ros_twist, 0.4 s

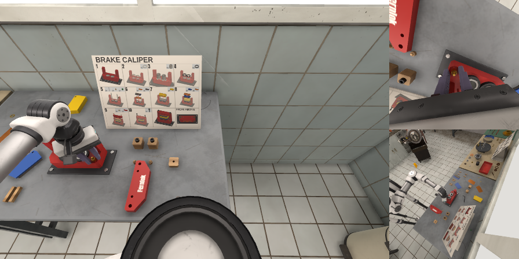R 552 334 76, -1 0 -100, -54 84 0, 22. Base. Head -3 52. Camera 245 -4 606, 62 -3 -79, -5 -100 0

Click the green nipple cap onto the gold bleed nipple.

twist: {linear: {x: 0.000, y: 0.000, z: 0.036}, angular: {x: 0.00, y: 0.00, z: 0.00}}
gripper: {position: 0.022}
cmd_vel: {linear: {x: 0.000, y: 0.000}, angular: {z: 0.000}}
head: {pan: 0.00, tilt: 0.00}
